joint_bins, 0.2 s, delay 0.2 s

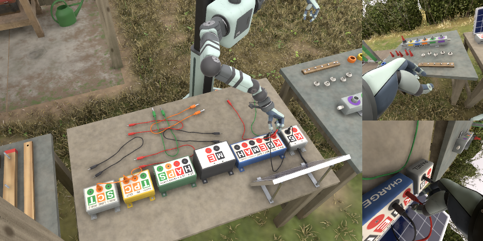R joints 110 56 47 105 22 32 -130, 595 -327 96, 54 -59 -60, 61 77 -21, 14, tips 13 20 105, 13 58 105, 6 37 61, -8 34 55. L joints 170 20 -68 127 -56 -24 -23, 346 375 252, 6 -54 -84, -99 -12 0, 14, tips 13 -20 104, 13 -58 105, 6 -37 62, -9 -34 55. Torso joints 714. Base. Camera 761 -1199 1238, -39 43 -81, 74 67 0

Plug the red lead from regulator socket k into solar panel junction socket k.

131 129 128 132 133 131 130 44 128 128 128 128 128 128 128 128 128 128 128 128 128 128 128 128 128 128 128 44 128 128 128 128 128 128 128 128 128 128 128 128 128 128 128 128
